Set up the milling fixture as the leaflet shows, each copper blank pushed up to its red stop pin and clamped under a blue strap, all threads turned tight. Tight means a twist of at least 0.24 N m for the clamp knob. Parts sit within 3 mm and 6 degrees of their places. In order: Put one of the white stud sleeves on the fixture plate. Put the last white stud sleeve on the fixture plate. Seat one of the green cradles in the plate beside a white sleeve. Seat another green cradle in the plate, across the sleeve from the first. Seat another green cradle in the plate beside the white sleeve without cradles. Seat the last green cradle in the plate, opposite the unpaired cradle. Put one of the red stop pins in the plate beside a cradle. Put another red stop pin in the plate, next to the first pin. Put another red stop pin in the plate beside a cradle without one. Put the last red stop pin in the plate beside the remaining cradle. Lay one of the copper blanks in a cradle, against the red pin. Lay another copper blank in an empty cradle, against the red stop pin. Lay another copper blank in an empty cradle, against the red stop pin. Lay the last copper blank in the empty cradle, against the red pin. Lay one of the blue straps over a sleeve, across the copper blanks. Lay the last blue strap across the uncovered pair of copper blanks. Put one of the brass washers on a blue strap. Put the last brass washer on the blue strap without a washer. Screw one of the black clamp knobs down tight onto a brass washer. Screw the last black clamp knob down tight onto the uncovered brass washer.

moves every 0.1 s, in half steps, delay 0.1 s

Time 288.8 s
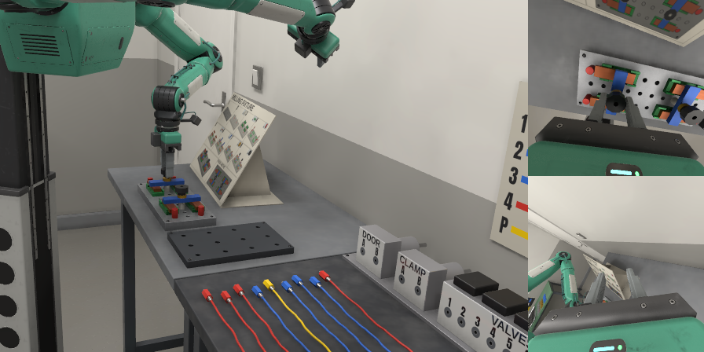C517 R535525583511549587578550462040e464486470 L442617635500600500526500404035e460541723

L497504499500608500500
L497504499500608500500
L497504499500610500500e549470472
L497504499500610500500
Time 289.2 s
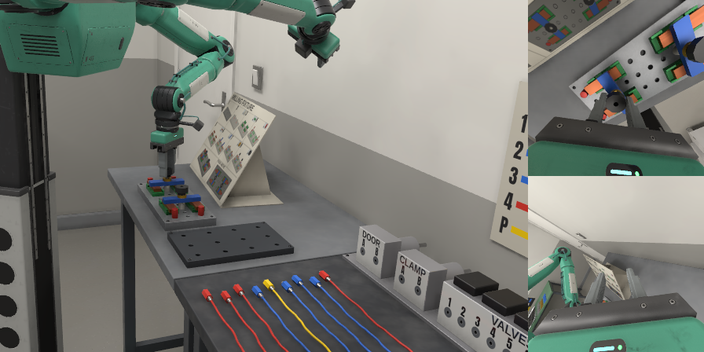C517 R535525583511549587578550462040e464486470 L442617635500600500457500410035e467537720

L497504499500608500500
L498504501500608500500e532478477
L498504501500610500500e520486485
L498504501500610500500e506496493
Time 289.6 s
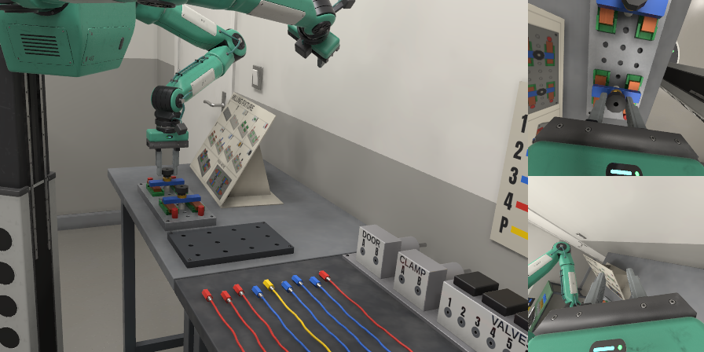C517 R535525583511549587578550462040e464486470 L442617635500600500405500470035e476531715

L497504499500608500500e507498495
L497504499500608500500e505500496
L497504499501610502500e500502500
L497504499501608502500e500500500
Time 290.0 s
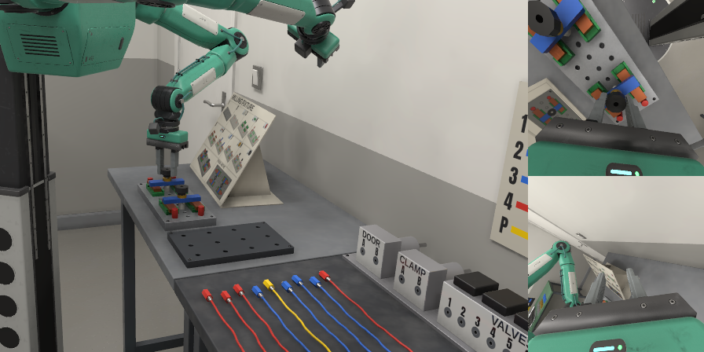C517 R535525583511549587578550462040e464486470 L442617635500600500419500558035e477530714

L497504499500608500500e502498499
L497504499501610502500e500502500
L498504501501610502500e504498498
L498504501500608500500e502500499
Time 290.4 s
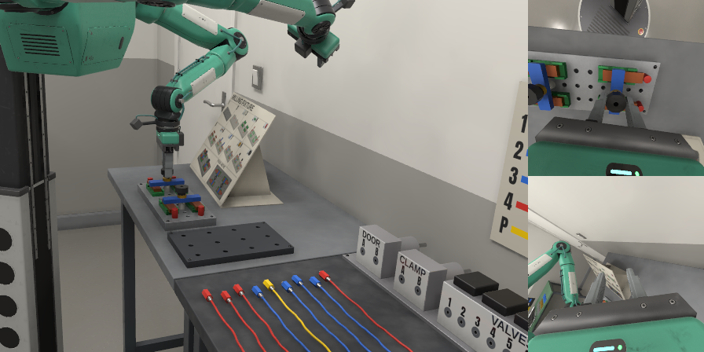C517 R535525583511549587578550462040e464486470 L442617635500600500477500597035e477530714

L498504501500608500500e505498496
L498504501500610500500e505498496
L498504501500610500500e500500500
L498504501501608502500e500500500
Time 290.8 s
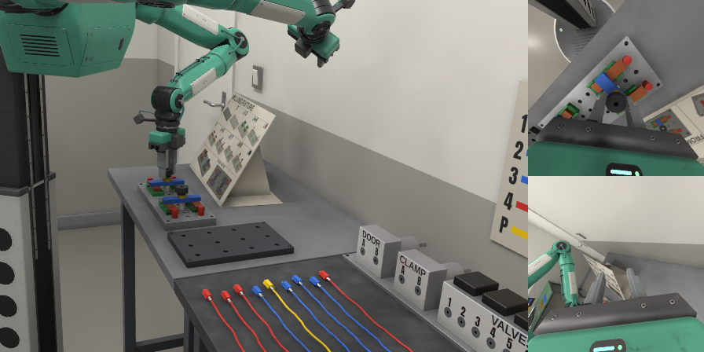C517 R535525583511549587578550462040e464487470 L442617635501600500556500583035e478530713

L498504501501608502500e503498497
L498504501501602502500e514490487
L498504501501564502500
hold
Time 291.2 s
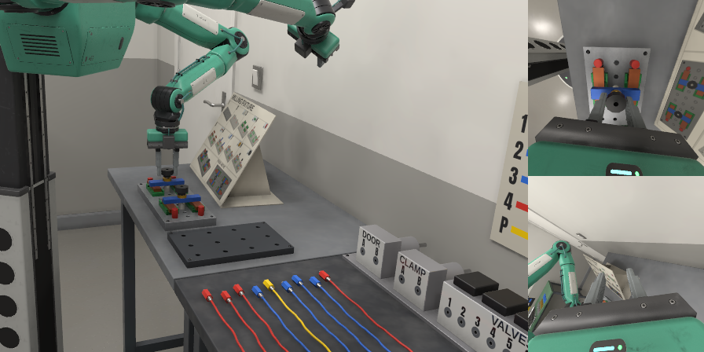C517 R535525583511549587578550462040e464486470 L442617635501600500599499513035e480529712

L498504501500504500500
hold
hold
L498498501
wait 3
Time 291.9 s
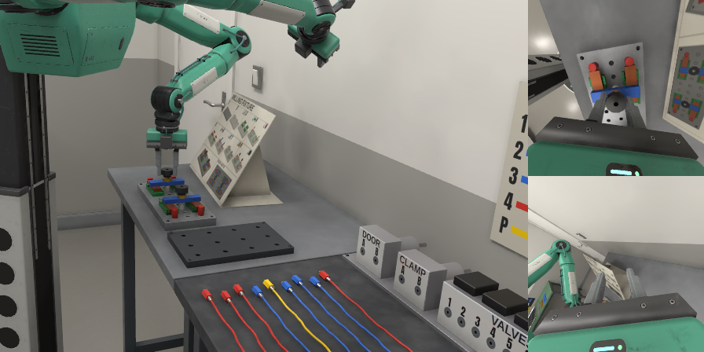C517 R535525583511549587578550462040e464486470 L442617635501600500600499509035e480528712

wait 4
L498498501500492500512
L497500499500454500500
L497502499500414500500
L496502500500396500500
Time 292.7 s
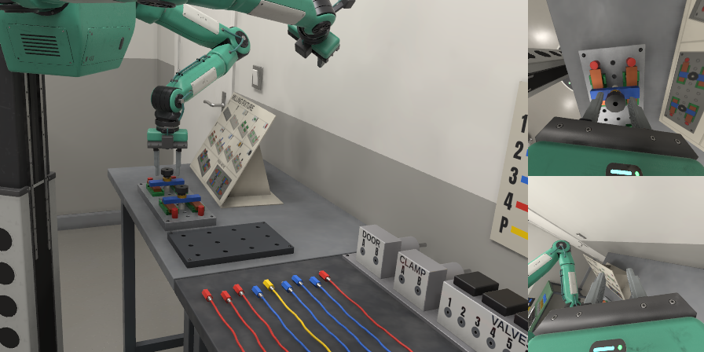C517 R536525583511549587578550462040e464486470 L442617635501600500597499524047e478530713

L496500502500392500500
L498500501500392500500
L497500499499392498500
L497500499501392497500
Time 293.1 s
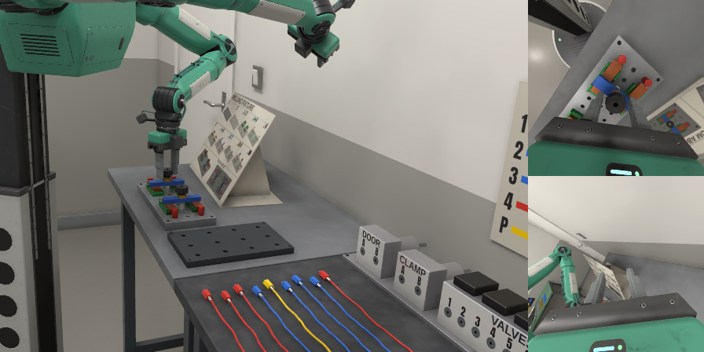C517 R535525583511549587578550462040e464486470 L442618635500600500550500587047e467537720

L497498499502392499500
L497498499500392500500
L497498499499392498500
L497498499501392497500
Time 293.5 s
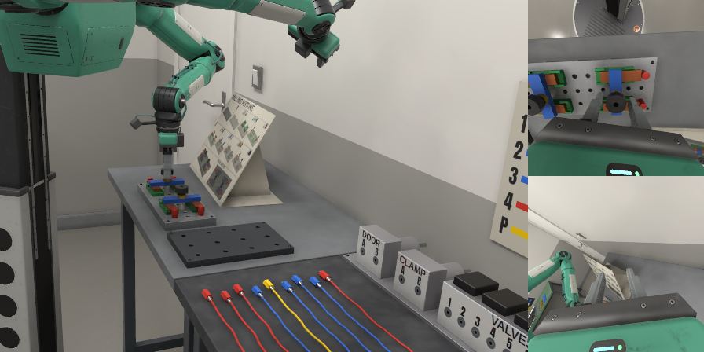C517 R535525583511549587578550462040e464486470 L442618635500600500460500592047e455544725

L497500499502392499500e467522505
L497500499500392500500
L499498498500392500500
L497498499502392499500
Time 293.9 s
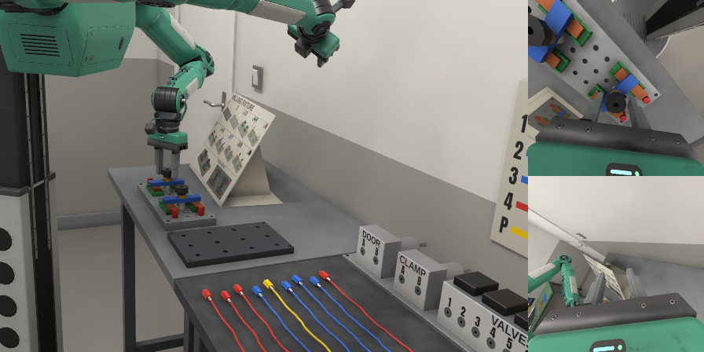C517 R535525583511549587578550462040e464486470 L442618635500600500405500532047e446549727

L497498499501392497500
L497498499501390497500
L497498499500390500500e463520501
L497500499500392500500
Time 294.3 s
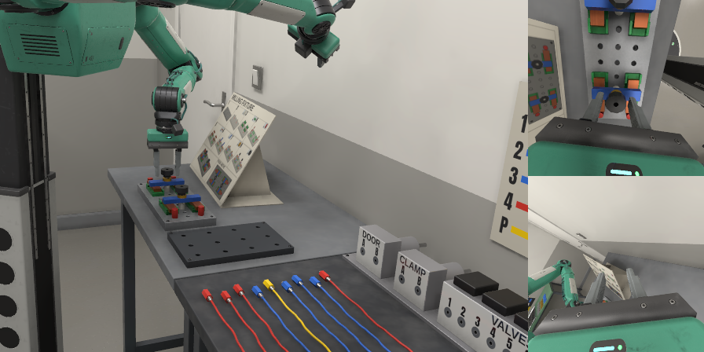C517 R535525583511549587578550462040e464487470 L442617635500600500413500452047e437554727

L497500499500392500500
L497498499501392497500
L497498499501392497500
L497498497500392500500
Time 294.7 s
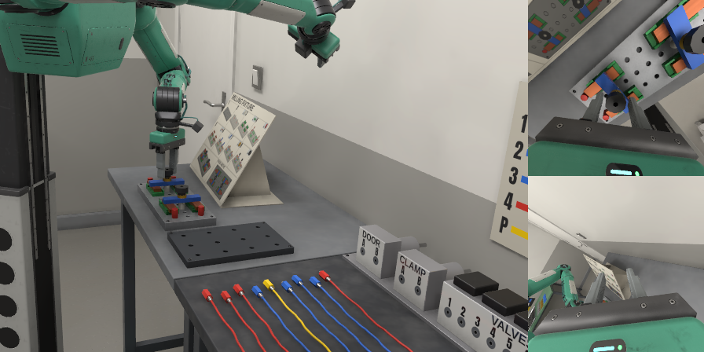C517 R536525583511549587578550462040e464487470 L442618635500600500467500406047e429558727

L498500501500408500478e458520490
L500500500500484500500
L500498500500566500500
L499498498499602498500
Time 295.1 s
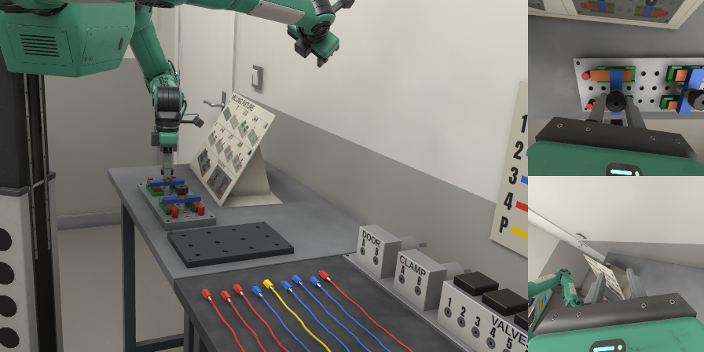C517 R535525583511549587578550462040e464487470 L442618635500600500511500401034e424561726

L499498498499610498500
L499498498500612500500e560472502
L499498498498612501500
L498498496498612501500
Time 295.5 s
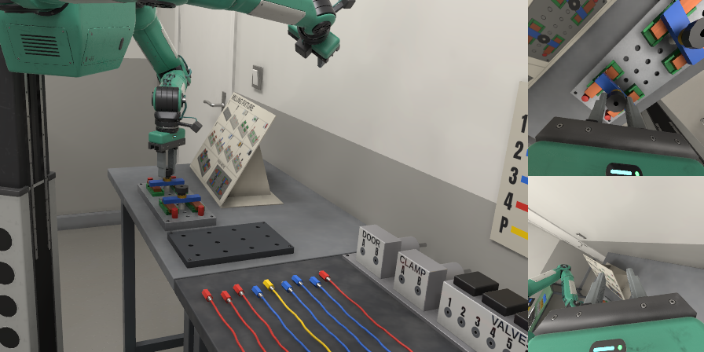C517 R535525584511549587578550462040e464486470 L442618635500600501435500424034e435555727

L498498496498612501500
L498498496498610501500
L498498496498610501500
L498498496499612503500e550474494
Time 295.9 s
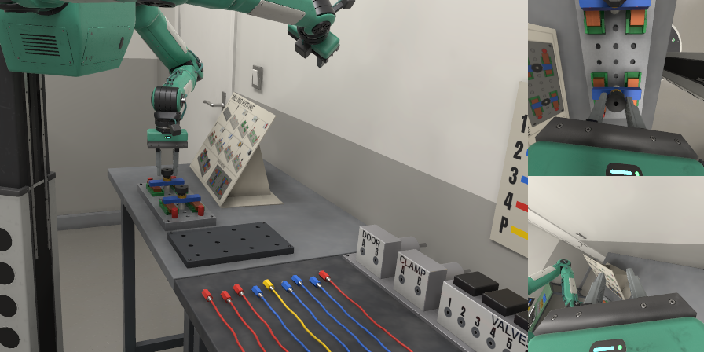C517 R535525584511549587578550462040e464486470 L442618635501600501400501496034e444550727

L497498497499612503500
L497498497499610503500
L497498497499610503500
L497498497501610502500
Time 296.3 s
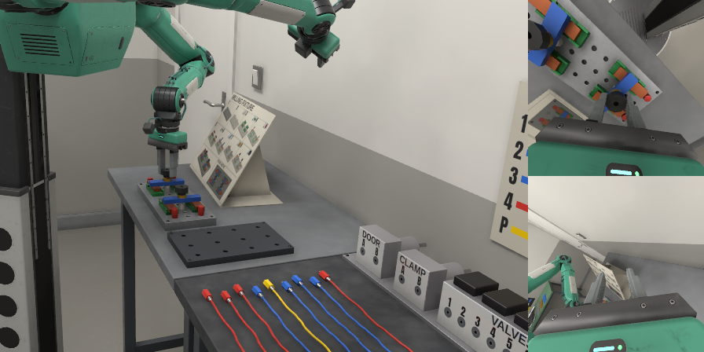C517 R536525583511549587578550462040e464486470 L443618635501600500430501572034e453545725

L495498498501610502500e552472484
L495498498501610502500
L496498500501608502500
L496498500501608502500
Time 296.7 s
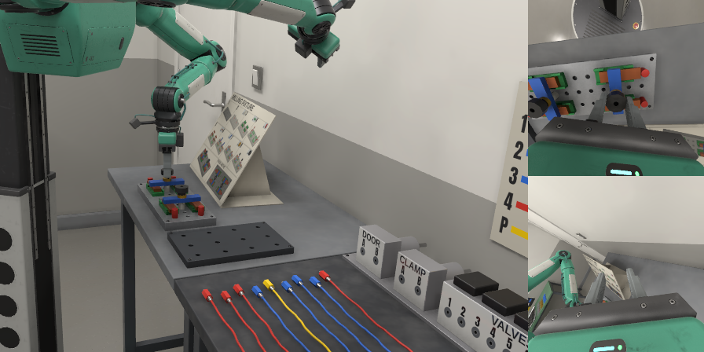C517 R536525583511549587578550462040e464486470 L443618635501600499496501600034e461541723

L496498500503608501500
L496498502503608501500
L496498502503610501500
L496498502503610501500
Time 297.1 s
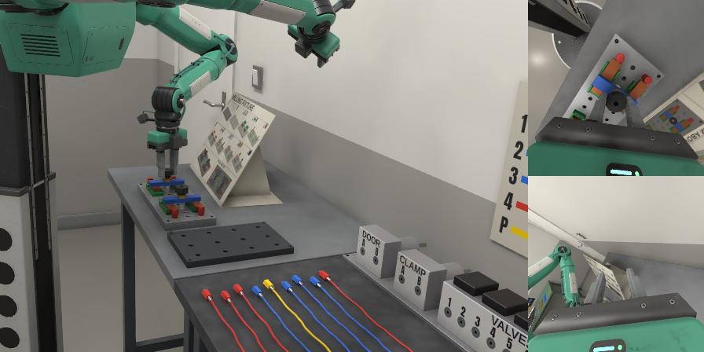C517 R535525583511549587578550462040e464486470 L442618634501600499578500563034e473533717

L497498503503600501500
L497498503502562499500
hold
L499498503
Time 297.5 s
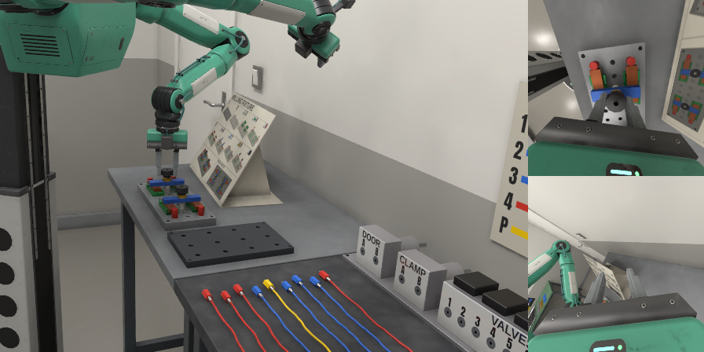C517 R536525583511549587578550462040e464486470 L442618634500600499600500508034e479529713

L499498503502500499500
hold
hold
L498498501500500500500
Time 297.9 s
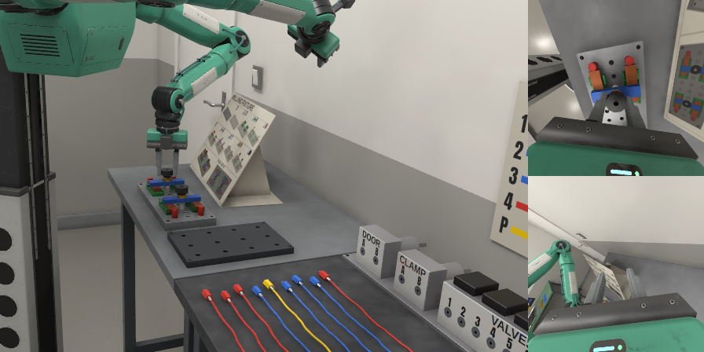C517 R535525583511549587578550462040e464486470 L442618634500600499600500508034e479529712

hold
hold
hold
L498498501502450499512
L499498503502404499500
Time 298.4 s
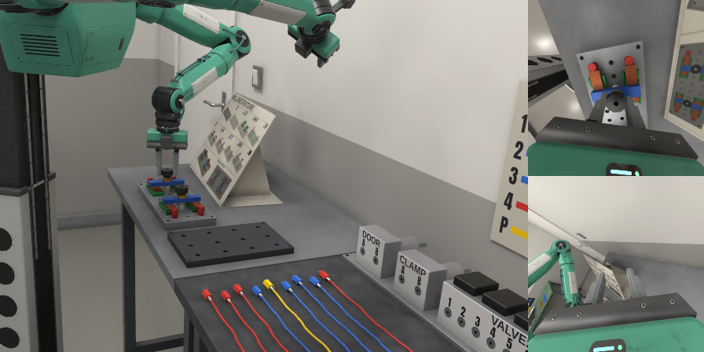C517 R535525583511549587578550462040e464486470 L442618634500600499599500512036e477530714

L497498503502390499500
L498500501502392499500
L497500499502392499500
L499500498501392497500
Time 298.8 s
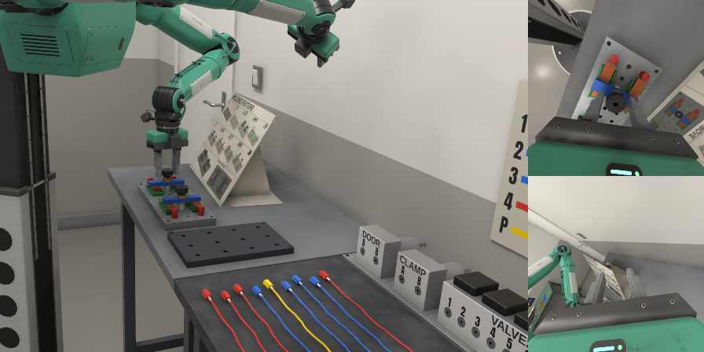C517 R535525584511549587578550462040e464486470 L442618635499600500559500581046e467537720

L499498498501392497500
L497498499499392498500
L496500500499392498500
L497500499500390500500
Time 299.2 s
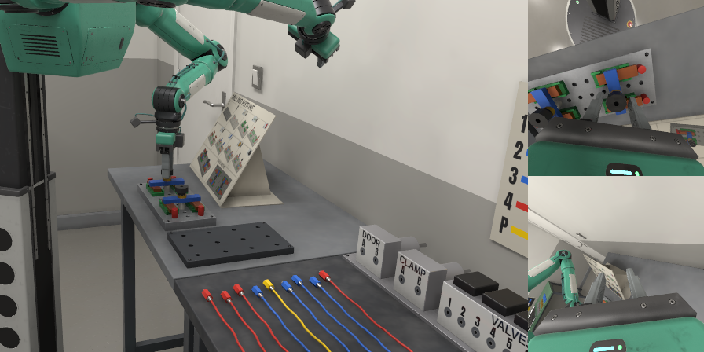C517 R535525583511549587578550462040e464486470 L442618635500600500480500598046e457543724

L497498499502390499500
L497498499502392499500e467520505
L497500499499392498500
L499500498499392498500
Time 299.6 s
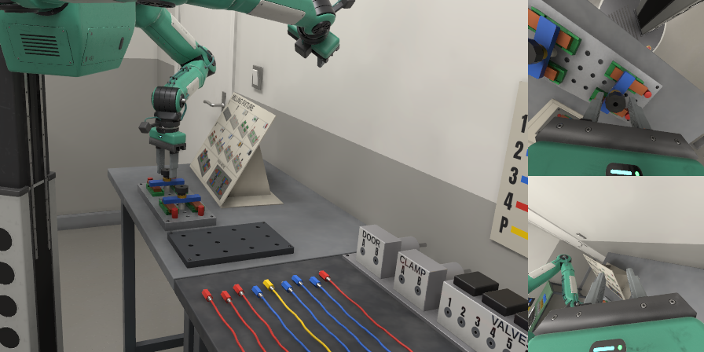C517 R535525583511549587578550462040e464486470 L442618635500600500420500559046e451547726

L497498499502392499500
L497498499502392499500
L497500499500392500500
L497500499500392500500
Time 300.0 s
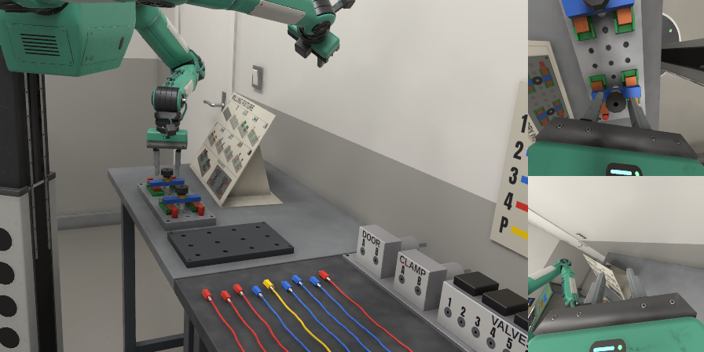C517 R535525583511549587578550462040e464486470 L442618635500600500404500471046e438553727

L497498499502392499500e462522499
L497498499501392497500
L499500498501392497500
L497500499500392500500
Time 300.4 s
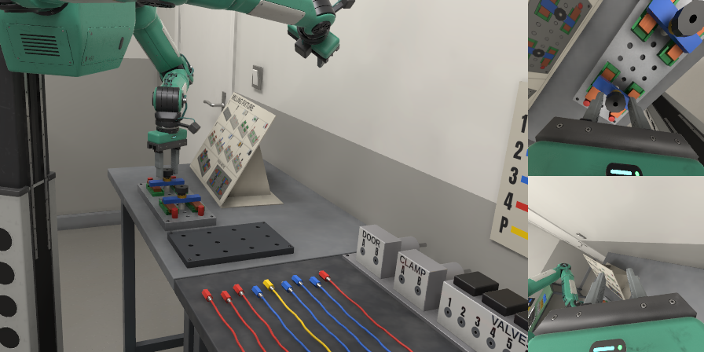C517 R535525583511549587578550462040e464486470 L442618635500600500457500410046e428558726

L497498499500392500500
L497498499502406499478e457522491
L497500499499484498500
L498500501499566498500
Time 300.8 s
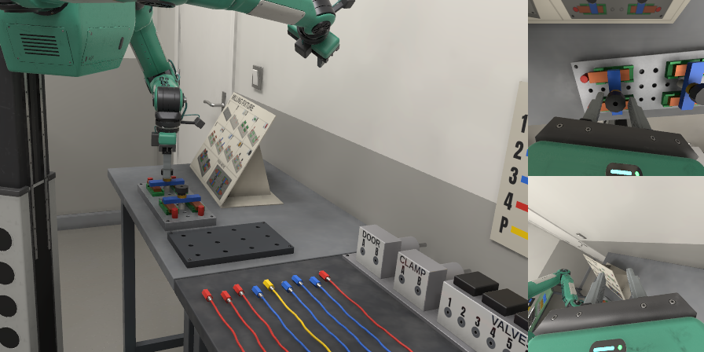C517 R535525583511549587578550462040e464486470 L442618635500600500525500403035e421562725

L499500498500604500500
L499500498500610500500
L499500498498610501500
L499500498498610501500
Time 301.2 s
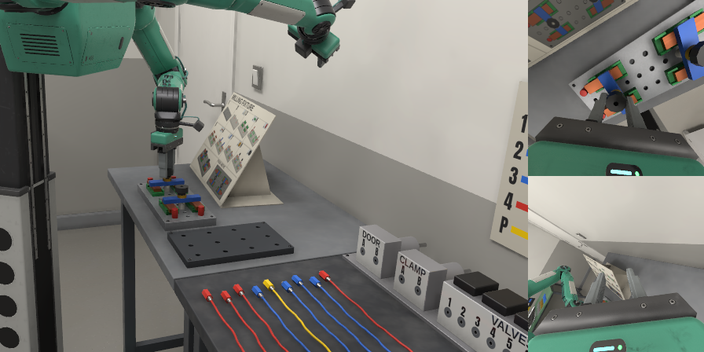C517 R536525584511549587578550462040e464486470 L442618635500600500452500412035e432557727

L499500498498610501500e555474500
L498500496498610501500
L498500496498610501500
L498500496498610501500
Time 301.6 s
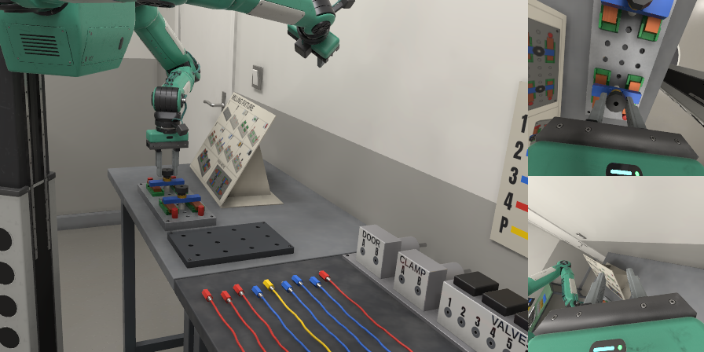C517 R535525583511549587578550462040e464486470 L442618635500600501403501476035e442552727

L497500497499610503500
L497500497499610503500e549474492
L497500497499610503500
L497500497499610503500
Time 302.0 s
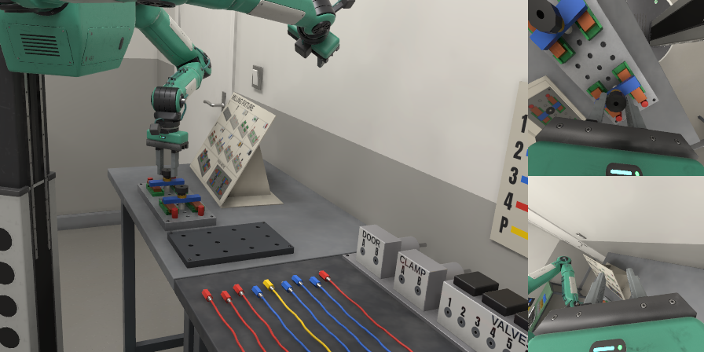C517 R535525584511549587578550462040e464486470 L442618635501600500412501547035e449548726

L497500497499610503500
L497500499501610502500
L497500499501610502500
L496500500501610502500e550470480
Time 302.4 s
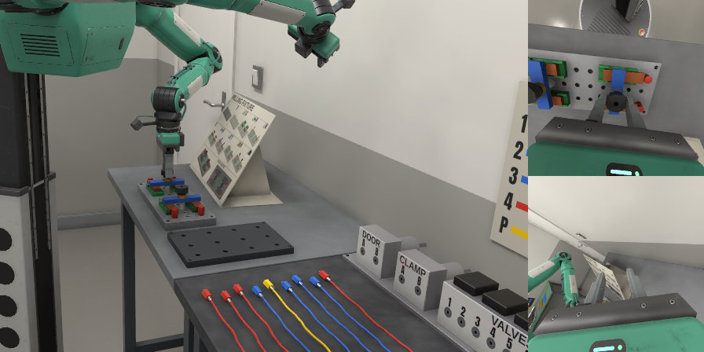C517 R535525583511549587578550462040e464486470 L443618635501600500486500599035e460541723

L496500500501608502500
L496500500501608502500
L496500502501608502500
L496500502500608500500
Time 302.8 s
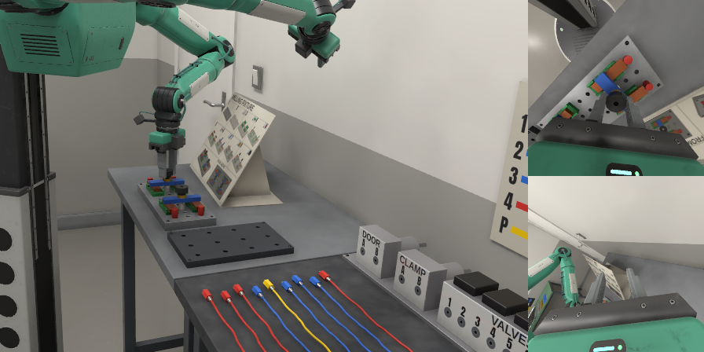C517 R536525583511549587578550462040e464486470 L442618635500600500555500583035e468537720

L498500501500608500500
L498500501500602500500
L499500503500564500500
hold
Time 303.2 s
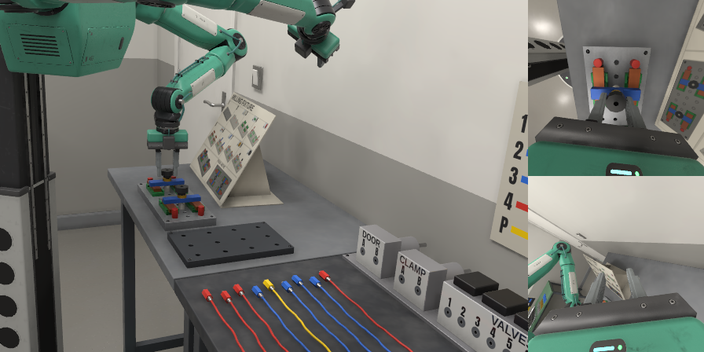C517 R535525583511549587578550462040e464486470 L442618634500600500599500512035e479529712

hold
hold
L498500501500500500500
hold
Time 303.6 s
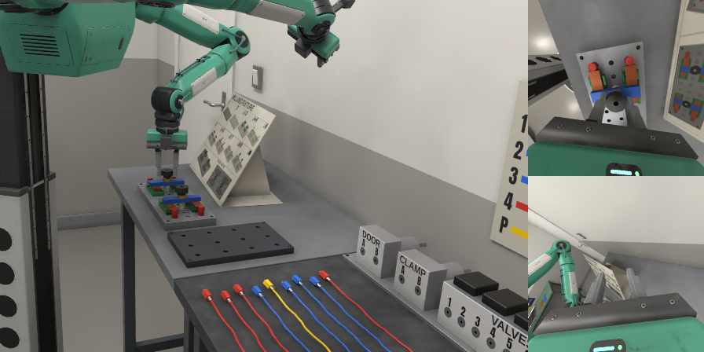C517 R535525583511549587578550462040e464486470 L442618634500600500600500508035e479529712

hold
hold
L498500501500452500511
L498500501500406500500
L498500501500390500500
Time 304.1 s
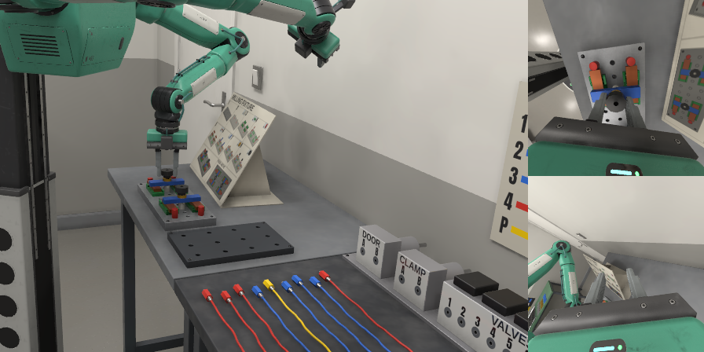C517 R536525583511549587578550462040e464486470 L442618635500600500598500521043e477530714

L498498501500390500500
L497498499502392499500
L497498499502392499500
L497500499501392497500
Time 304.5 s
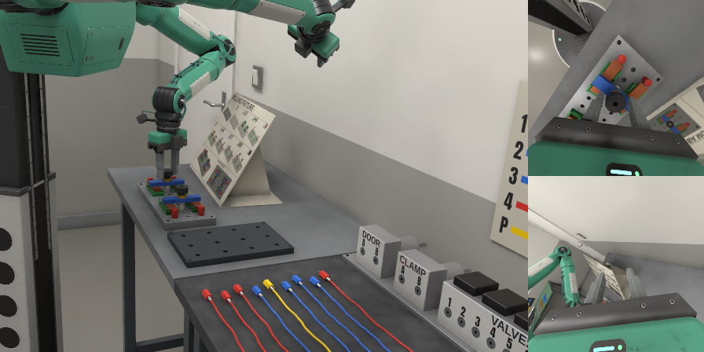C517 R535525583511549587578550462040e464486470 L442618635500600500541500591046e464539721

L497500499499392498500
L497498499499392498500
L497498499502392499500
L497500499502392499500
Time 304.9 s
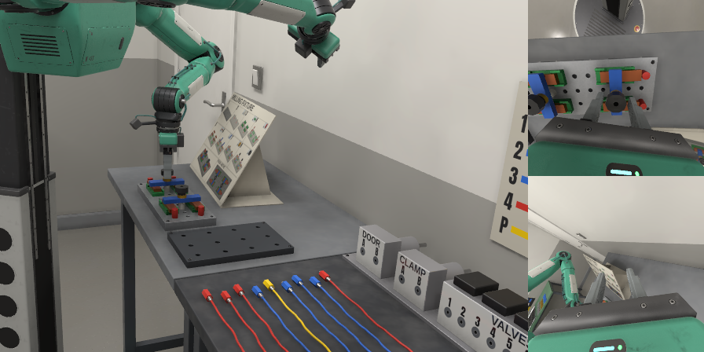C517 R535525583511549587578550462040e464486470 L442618635500600500460500592046e454545725

L497500499499392498500e466518508
L497498499499392498500
L497498499500392500500
L497500499502390499500
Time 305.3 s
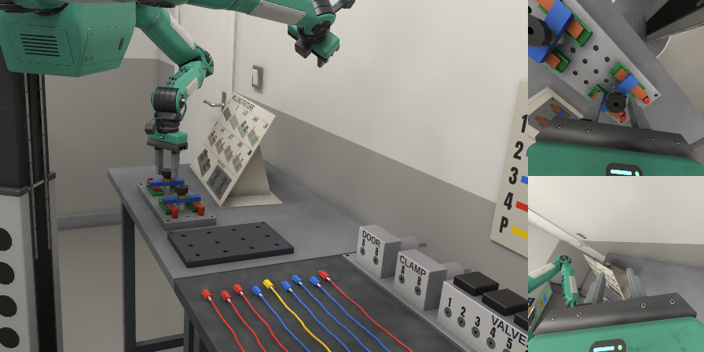C517 R535525583511549587578550462040e464486470 L442618635500600500409500542046e448548726

L497500499502390499500
L497500499500392500500
L497498499499392498500
L497498499502392499500
